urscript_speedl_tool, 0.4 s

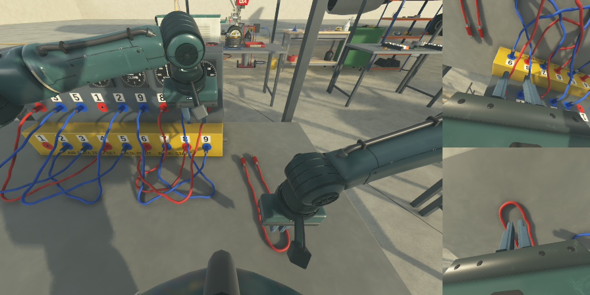R 133 396 187, 0 99 13, -100 0 0, 9. L -68 228 399, -3 91 42, -100 0 -8, 31. Base. Head 0 40. Camera 447, 0 64 77, 100 0 0

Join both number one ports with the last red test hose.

speedl(in_tool([-0.240, 0.004, 0.028, -0.04, -0.31, -0.10]), a=5) # right
rq_move(206) # right
speedl(in_tool([0.000, 0.000, 0.000, 0.00, 0.00, 0.00]), a=5) # left
rq_move(184) # left
set_base([0.000, 0.000, 0.000])
set_head([0.00, 0.00])
